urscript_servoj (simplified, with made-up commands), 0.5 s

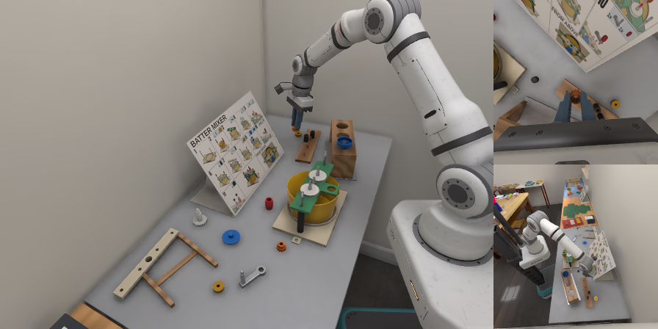R joints 60 43 85 9 52 -90, 390 -525 146, 11 4 -99, 42 -91 1, 16. Torso joints 527. Base. Camera 468 514 741, 9 -80 -60, -100 -7 -7
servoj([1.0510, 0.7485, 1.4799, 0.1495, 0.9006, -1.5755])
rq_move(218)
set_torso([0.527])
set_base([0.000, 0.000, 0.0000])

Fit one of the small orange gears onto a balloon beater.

servoj([0.9845, 0.4159, 1.9059, 0.1474, 0.8578, -1.9394])
rq_move(254)
